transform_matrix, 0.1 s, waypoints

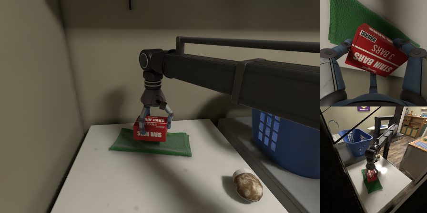R 463 -736 936, 0 0 -100, 97 -25 0, 99, tips 0 -58 147, 51 28 147, -50 27 147. Camera 518 -137 1270, -12 -91 -39, -99 13 1
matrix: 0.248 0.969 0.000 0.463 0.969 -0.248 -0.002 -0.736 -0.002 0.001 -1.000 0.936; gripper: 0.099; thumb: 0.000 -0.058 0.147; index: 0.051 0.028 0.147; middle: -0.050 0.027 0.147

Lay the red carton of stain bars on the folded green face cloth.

matrix: 0.249 0.969 0.001 0.463 0.969 -0.249 -0.002 -0.736 -0.002 0.002 -1.000 0.921; gripper: 0.085; thumb: 0.000 -0.049 0.147; index: 0.038 0.020 0.147; middle: -0.038 0.020 0.147
